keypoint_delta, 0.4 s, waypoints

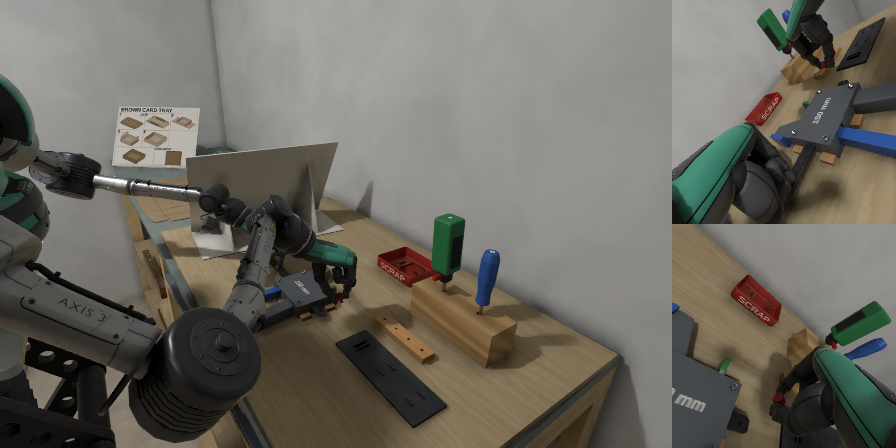R 10 433 646, 17 98 -8, 92 -13 37, 4, tips 16 32 125, 16 58 126, 7 45 63, -10 43 56, -22 42 51. L -130 466 819, 27 96 -3, -96 27 10, 0, tips 21 -44 80, 19 -41 121, 7 -43 74, -10 -40 66, -23 -38 59. Base. Camera 508, 0 40 92, 100 0 0

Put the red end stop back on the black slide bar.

R530499463486498569479498562t502512497i501488496m500500500r500499501l500500500 L501500500499501501499501501t500500501i500501500m500500500r500500500l500500500 B500500500
